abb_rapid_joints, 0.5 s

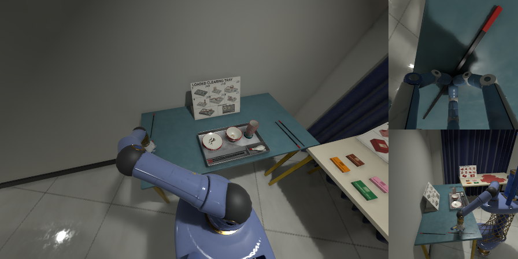R joints -62 72 -43 79 55 51 102, 499 325 784, 1 -1 -100, -13 -99 1, 4, tips 0 -13 133, 6 5 134, -8 5 133. Torso joints 583. Base. Camera 14 134 1601, 61 -14 -78, -23 -97 0
MoveAbsJ [-62.5,72.1,-43.0,78.7,55.0,51.1,101.8], vmax, fine, tool0;
g_MoveTo 4.3;
Set_thumb [0.0,-13.2,133.0];
Set_index [6.0,4.7,133.7];
Set_middle [-8.4,4.9,133.1];
Set_torso [582.6];
Set_base [0.0,0.0,0.0];

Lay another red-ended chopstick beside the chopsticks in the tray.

MoveAbsJ [-62.7,71.5,-43.2,78.9,54.7,51.5,101.9], vmax, fine, tool0;
g_MoveTo 0.4;
Set_thumb [0.0,-10.1,131.6];
Set_index [6.5,3.7,131.7];
Set_middle [-5.9,3.6,131.7];
